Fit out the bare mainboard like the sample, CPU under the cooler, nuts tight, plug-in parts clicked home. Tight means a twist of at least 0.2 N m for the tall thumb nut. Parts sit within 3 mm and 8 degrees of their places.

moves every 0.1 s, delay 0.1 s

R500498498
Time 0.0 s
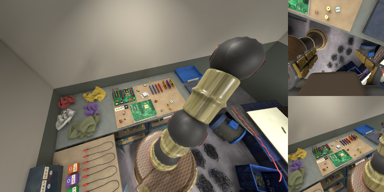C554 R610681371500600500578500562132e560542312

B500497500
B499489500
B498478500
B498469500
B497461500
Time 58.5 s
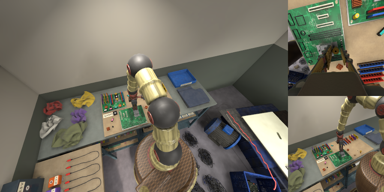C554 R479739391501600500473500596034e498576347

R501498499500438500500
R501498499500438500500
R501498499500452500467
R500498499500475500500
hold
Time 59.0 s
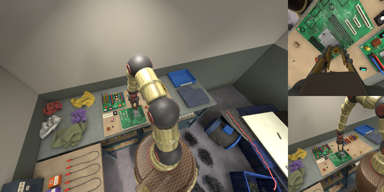C554 R479739391501600500405501531034e498576347

R500499499
hold
hold
hold
hold
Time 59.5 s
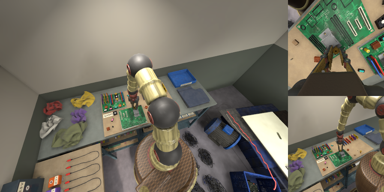C554 R479739391501600500404501529023e497576347

hold
hold
hold
hold
R501498500500523500500
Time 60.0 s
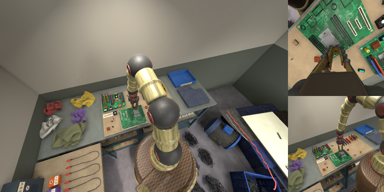C554 R479739391501600500404501530023e498576347

R501498500500546500500
R500498499500558500500
R500498499500559500500
R500498499500558500500
R500498499500558500500
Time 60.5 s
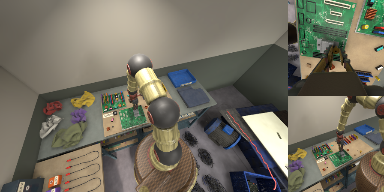C554 R479739390501600500458501591022e497576347

R500498500500558500500
R500498500500558500500
R500498500501558500500
R500498500501558500500
R500498500500559500500
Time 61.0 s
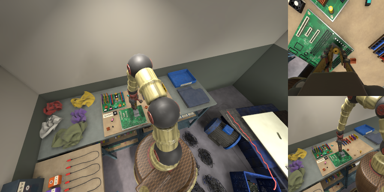C554 R479739391501600499565500576022e498576347

R500498500500559500500
R500498500501558500500
R500498500501558500500
R500498500501558500500
R500498500500558500500
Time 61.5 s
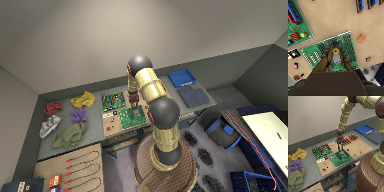C554 R479739390500600499600500491022e498576347

R500498500500558499500
R500498500500559499500
R500498500501559499500
R500498500501558500500
R500498500501558500500
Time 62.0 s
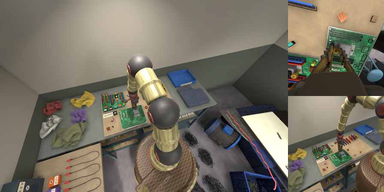C554 R479739390501600499543499410022e498576347

R500498500500559500500
R500498501500560500500
R501498501501556500500
R501498500501536500500
R501498499501516500500
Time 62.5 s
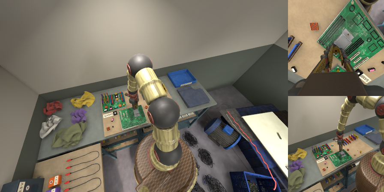C554 R479739391500600499449499414023e498576347

hold
hold
R501498499500502500510
hold
hold
hold
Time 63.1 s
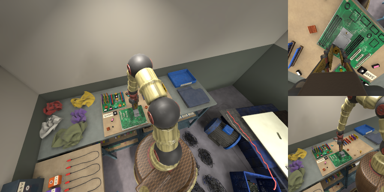C554 R479739390500600500444500417023e498576347

hold
hold
R501497499
R501489499
R503480498500497500507
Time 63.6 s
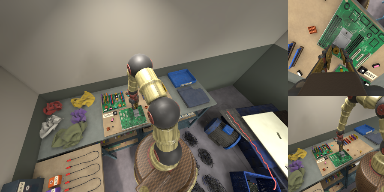C554 R479738390500600500443500418033e498575346

R512478497500486500500
R522483494500473500500
R531490492500462500500
R536496491500456500500
R538499490500453500500
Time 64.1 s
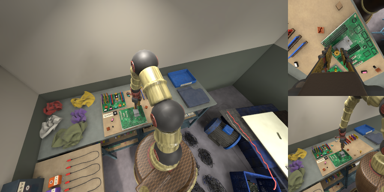C554 R487731389500600500474500403035e504569343

R538500490500452499500
R538500490500452499500
R538500490500452499500
R538500490500452500500
R538500489500451500500
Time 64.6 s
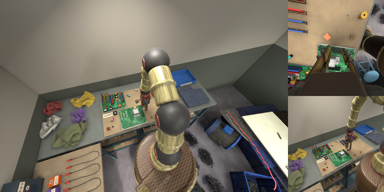C554 R506731384500600500556500417040e515566342

R538500489500451499500
R538500490500452499500
R537500490500452499500
R537500490500452499500
R536500490500453499500
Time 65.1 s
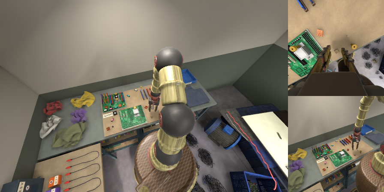C554 R525732380499600499599501489040e527565342

R535501491500455499500
R530503491500462499500
R524506492500469499500
R515508495500479499500
R508508497500488500500
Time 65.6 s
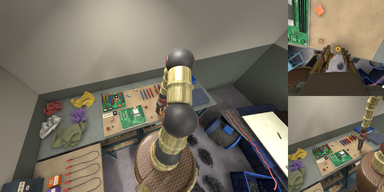C554 R542734376500600499582501558040e537566342

R503505498500495500500
hold
hold
hold
hold
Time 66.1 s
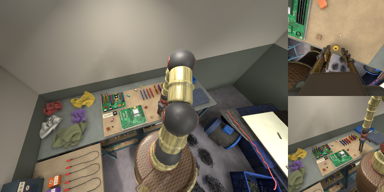C554 R544737375500600499575501567040e539568343

R500504499
R500510499501500500500
R499513498
R499512498
R500510498
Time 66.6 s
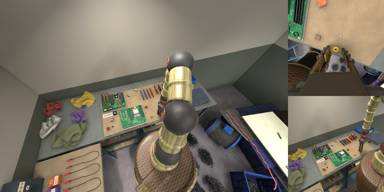C554 R544741375500600500575500566040e540571346

R500508498
R500504499
hold
R500498499
R500498498500500500461
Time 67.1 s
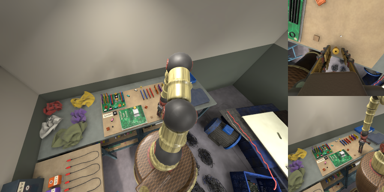C554 R544745375500600500575500566040e540575348

hold
hold
Re499500511
Re499500511
hold
hold
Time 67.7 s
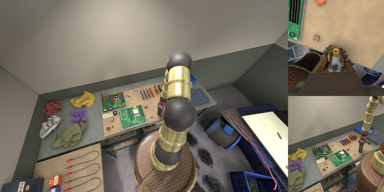C554 R544745375500600500575500566023e540574349

hold
hold
hold
hold
hold
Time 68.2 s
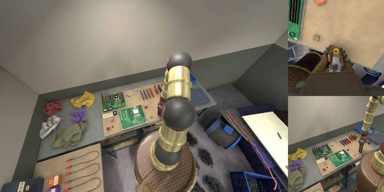C554 R544745375500600500575500566023e540574349

hold
hold
R500492499
R500486499
R498480499500498500500
R494479498500494500500
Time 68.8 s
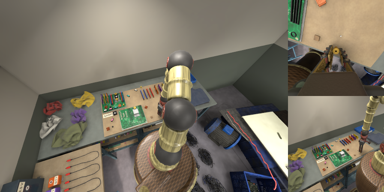C554 R544742375500600500575500566022e540572348

R485479497500482500500
R476481498500470500500
R467486498500461500500
R463491498500456500500
R461493497500453500500
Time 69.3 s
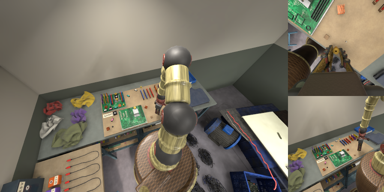C554 R534733375501600500544500590022e532565343

R461494497500453501500
R462494496500453501500
R462494496500453501500
R462494496500452501500
R461494497499453501500
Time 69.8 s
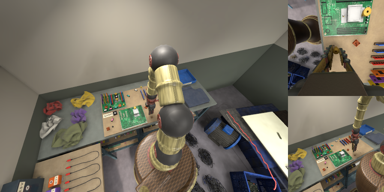C554 R515731374501600500461500592022e519562340

R461494498499453501500
R461494498500453501500
R463495497500454501500
R465496497500457501500
R470501498500463501500
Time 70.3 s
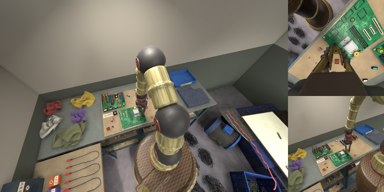C554 R493728373501600500403501524022e505562336

R477506498500470501500
R486511498499481501500
R493511499500490501500
R498507499
hold
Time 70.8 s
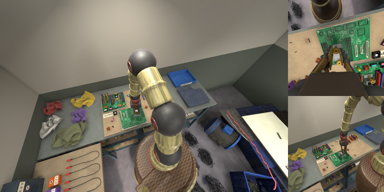C554 R485733372500600499401500486022e500566338

hold
R501498499500500500500
R501499499
R501501500
R502503500
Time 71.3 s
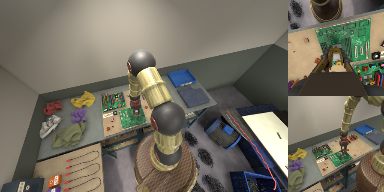C554 R484733372500600500401500485022e500566339

R502504500
R501504499
R501505499
R501506499
R501506499
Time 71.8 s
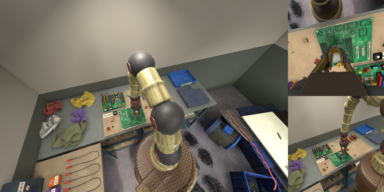C554 R485736372500600500401500485022e499568340

R501504499
hold
hold
R501501499500525499500
R501500499500550500500
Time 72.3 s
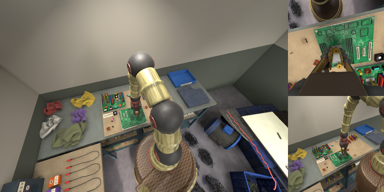C554 R485738373500600500401500488022e499570342

R501500499500562500500
R501500499500562499500
R501500499500562500500
R501500499500563500500
R501500499500563499500
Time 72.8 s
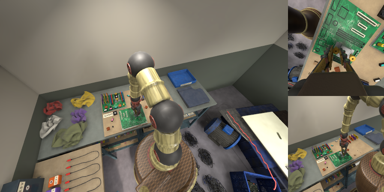C554 R485738373500600500434500575022e499570342

R500500499500563500500
R500500499500563500500
R500500499500563500500
R501499499500563500500
R501499499500563500500
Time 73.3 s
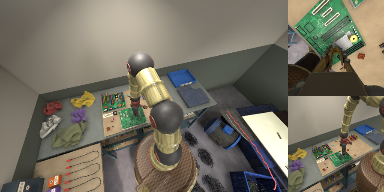C554 R484738373500600500548500588022e499570342

R501499500500562500500
R501499500500562500500
R501499500500562500500
R501499500500562500500
R501499500500562500500
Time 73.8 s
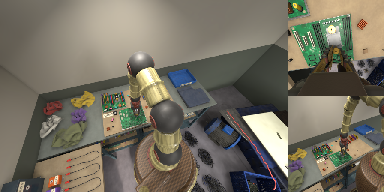C554 R485738373500600500600500506022e499570342

R501499500500562500500
R501499500500562500500
R501499500500562500500
R501498500500562500500
R501498500500562500500
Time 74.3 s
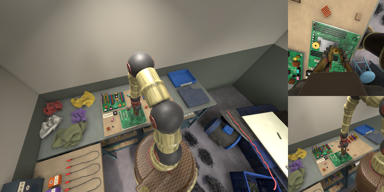C554 R485738373500600500549500413022e499570341

R501498499500562499500
R501498499500562499500
R501498499500562500500
R501498499500558500500
R501498499500537500500
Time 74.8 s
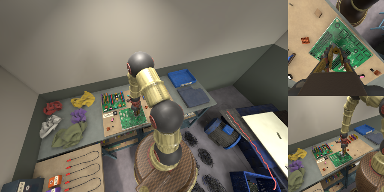C554 R485738372500600500435500424022e499570341

R501498499500515500500
hold
hold
R501499499500500500511
hold
hold
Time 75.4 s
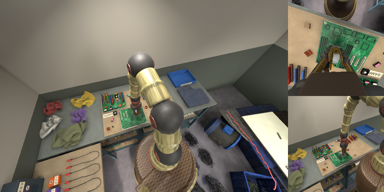C554 R485738372500600500420500441022e499570341

hold
hold
hold
R501498499500496500500
R501498499500477500500
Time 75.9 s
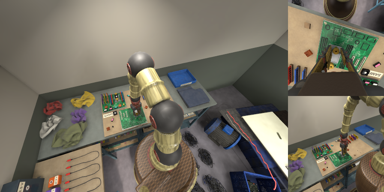C554 R485738372500600499420500440033e499570341

R500498500500456500500
R500499500500445500500
R500499499500442500500
R501498499500442500500
R501498499500442500500
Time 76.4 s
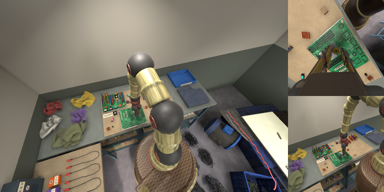C554 R485738372501600500490500400033e499570341

R501498499500443500500
R501499499500443500500
R501499499499442500500
R501499499499442500500
R501498499500442500500
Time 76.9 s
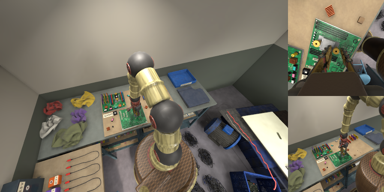C554 R485738373501600500574499433033e499570341

R501498499500442501500
R501498499500442500500
R501499500500443500500
R500499500500443500500
R500499499500442500500
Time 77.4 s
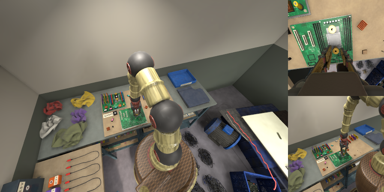C554 R485738372500600500596500530033e499570342

R500498499500442500500
R501498499500442500500
R501498499500443500500
R501499499500443500500
R500499500500442500500
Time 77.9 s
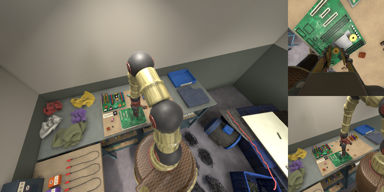C554 R485738372500600500513500599033e499570342

R500498500500442500500
R500498499500442500500
R501498499500442500500
R501499499500442500500
R501499499500443500500
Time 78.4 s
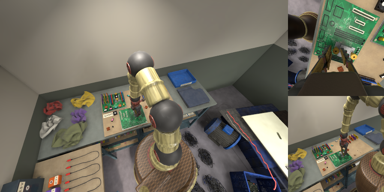C554 R485738373500600500421501561033e499570342

R500499499500443500500
R500498499500446500467
R501498499500465500500
hold
R501499499500498500500
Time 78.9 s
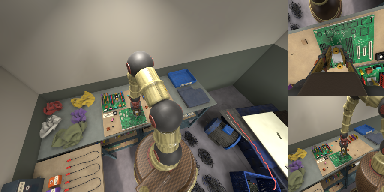C554 R485738372501600500401501485033e498570342

hold
hold
hold
hold
hold
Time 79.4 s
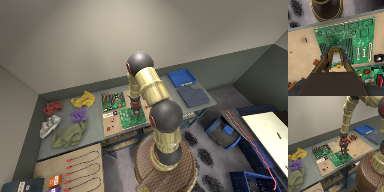C554 R485738372501600500401500483023e499570342

hold
hold
hold
R502498500500523500500
R502498500500546500500
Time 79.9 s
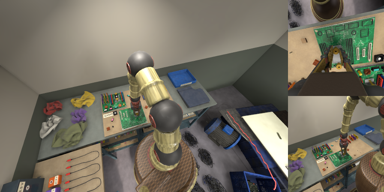C554 R485738372500600500401500483022e499570342

R502498500500558500500
R502498500500559500500
R502498499500559500500
R502498499500558500500
R502498499500558500500
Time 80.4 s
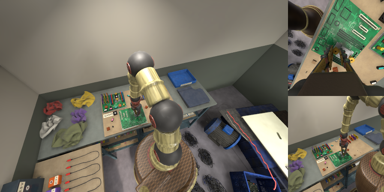C554 R485738372500600500428500569022e499570342

R502498499500559500500
R501498499500559500500
R501498499500559499500
R501498499500558499500
R501498499500558500500
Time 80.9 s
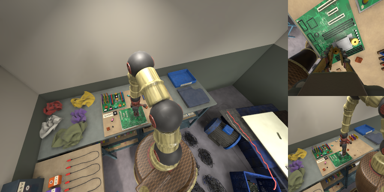C554 R485738372500600500523500597022e499570342

R501498499501558500500
R501498499500558500500
R501498499500558500500
R500498499500557499500
R500498499500557500500
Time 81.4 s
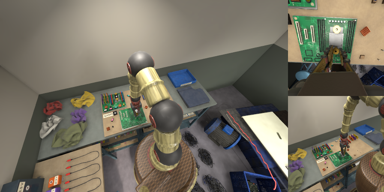C554 R485738372500600500596500529022e499570342

R500498499500558500500
R500498499500558499500
R500498499501558499500
R500498499500558500500
R500498500500558500500
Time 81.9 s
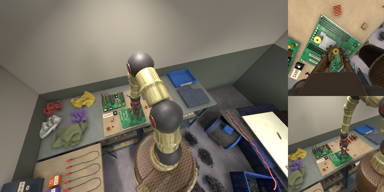C554 R485738372500600500574500433022e498570342

R500498500500558500500
R500498500500558500500
R500498500500558500500
R500498500500558500500
R501498500500558500500
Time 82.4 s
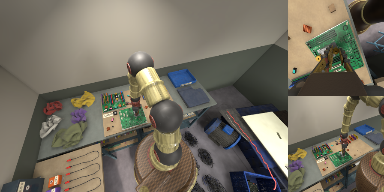C554 R485738372500600500469500405022e499570342

R501498500500554500500
R501498500500535500500
hold
hold
hold
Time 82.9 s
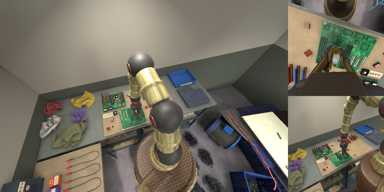C554 R485738372500600500419500441022e499570342

R501498500500500500511
hold
hold
hold
hold
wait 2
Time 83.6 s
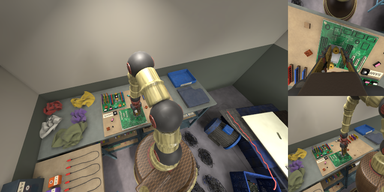C554 R485738373500600500419500441033e499570342

hold
R501499499500486500500
R501499499500463500500
R501499499500445500500
R500498499500439500500
R500498499500438500500
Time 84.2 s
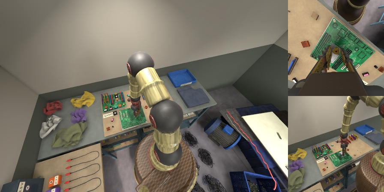C554 R485738372500600499453500412033e499570342

R501498499500438500500
R501499499500438500500
R501499499500438500500
R501499499500438500500
R501498499500438500500
